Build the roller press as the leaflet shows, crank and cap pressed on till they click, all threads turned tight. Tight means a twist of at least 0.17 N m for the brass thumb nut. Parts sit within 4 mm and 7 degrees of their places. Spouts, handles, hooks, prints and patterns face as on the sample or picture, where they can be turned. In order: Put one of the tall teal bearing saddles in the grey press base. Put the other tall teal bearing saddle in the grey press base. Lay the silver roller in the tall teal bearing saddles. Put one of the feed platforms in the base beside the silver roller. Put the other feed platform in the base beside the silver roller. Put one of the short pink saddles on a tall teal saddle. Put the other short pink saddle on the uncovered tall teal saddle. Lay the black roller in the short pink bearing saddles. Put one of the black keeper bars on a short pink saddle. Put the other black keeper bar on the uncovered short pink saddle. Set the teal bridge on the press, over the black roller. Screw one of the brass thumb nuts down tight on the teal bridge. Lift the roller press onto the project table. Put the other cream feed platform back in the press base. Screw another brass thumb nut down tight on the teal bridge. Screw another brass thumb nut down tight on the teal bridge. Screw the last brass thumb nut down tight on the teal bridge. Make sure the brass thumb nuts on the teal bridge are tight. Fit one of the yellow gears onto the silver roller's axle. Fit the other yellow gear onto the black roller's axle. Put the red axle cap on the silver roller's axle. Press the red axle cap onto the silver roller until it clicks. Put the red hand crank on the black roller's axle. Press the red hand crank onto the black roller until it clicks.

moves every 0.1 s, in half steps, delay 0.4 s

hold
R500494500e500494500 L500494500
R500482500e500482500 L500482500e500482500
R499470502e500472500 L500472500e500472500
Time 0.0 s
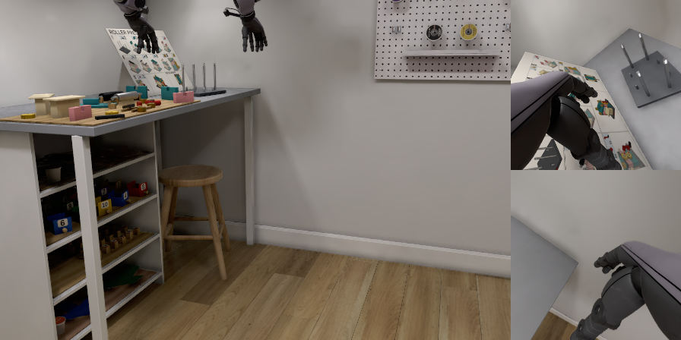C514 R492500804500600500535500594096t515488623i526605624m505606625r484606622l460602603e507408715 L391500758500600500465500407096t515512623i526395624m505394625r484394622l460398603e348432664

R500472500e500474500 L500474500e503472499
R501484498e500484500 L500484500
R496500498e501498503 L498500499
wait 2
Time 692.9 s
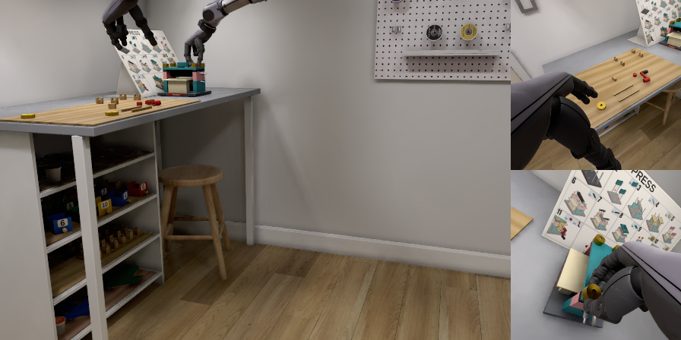C514 R438513760500600499420501561019t515530624i522565625m505563625r488542556l472539551e523435708 L423494579525591534584497446096t515510624i526396625m505396626r489460566l473462559e502421521

R502498501503612499500
R502498501501612498500
R500498500501612498500
R500498500502612496500
R499498502499612497500t501511497i499493498m500495498r500501500
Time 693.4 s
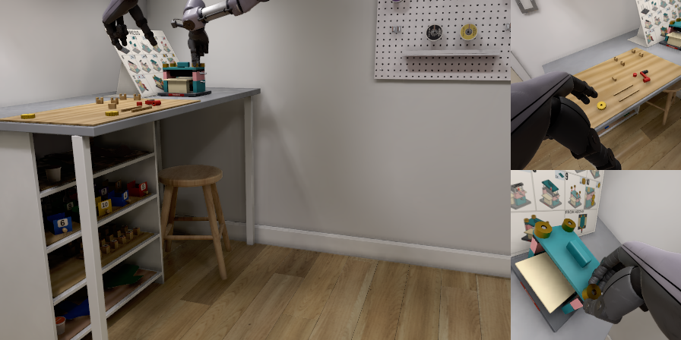C514 R438513760499600499507501600019t516529624i522564625m505562625r488542556l472540551e507447694 L424494578525591534584497446096t515510624i526396625m505396626r489460566l473462559e502421521

R501498503499612497500t500505499i500498499m500498499
R502498501499604497500t501500500i500501500m500501500r500499500
R500496500501570498500t501500500r500499500
R502496501500528500500i500501500m500501500
Rt500499500i500501500
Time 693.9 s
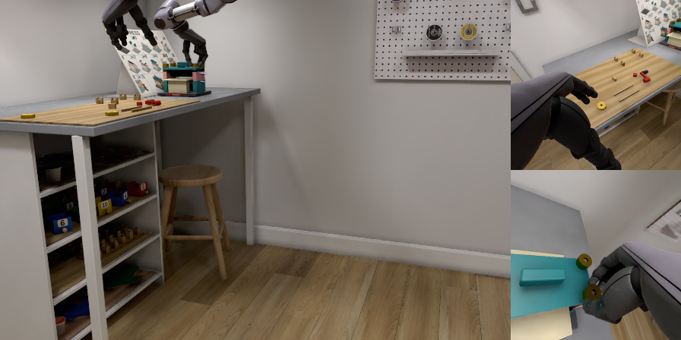C514 R437513760499600500589501545019t515529624i522564625m505562625r488543556l472540551e479448696 L423494579525591534584497446096t515510624i526396625m505396626r489460566l473462559e502421521

Rt500498500i500503500m500502500
Rt500494499i501506500m500508500r500499502l500499502
Rt499493499i501507500m500509500r500499505l500499504
Rt499496500i500504500r500499505l501498505
R500500500500488500500r500499506l500499505
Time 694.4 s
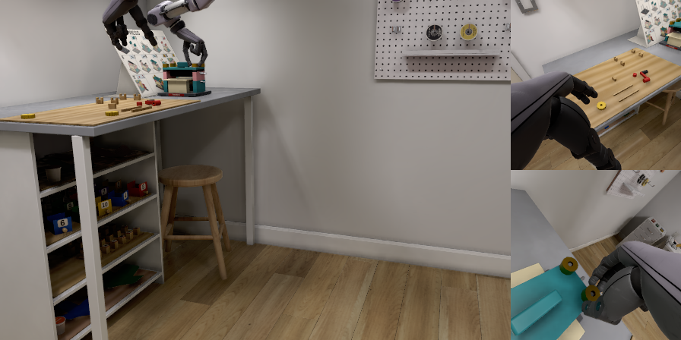C514 R438512760500600500600500505024t516526625i522566625m505564625r488542556l472540551e468443703 L424494579525590534584497446096t515510624i526396625m505396626r489460566l473462559e502421520

R499496502500450500500r500499505l500499504
R498494499498410499500i500501500r500500504l500500503
R501496498498392499500
R500498500500388500500
R500498500501388503500
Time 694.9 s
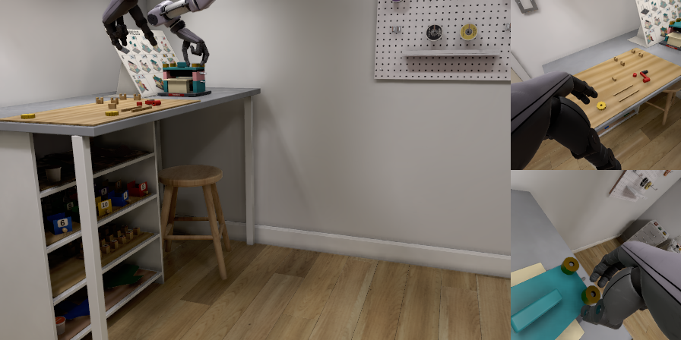C514 R438512761500600500599500513038t515520624i523573625m505573625r489540563l473538557e468443703 L423494579525590534584497446096t515510624i526396625m505396626r489460566l473462559e502421521

R500500500501390503500
R502500501502388501500
R500498500501388503500
R500498500499390502500
R500498500499390502500
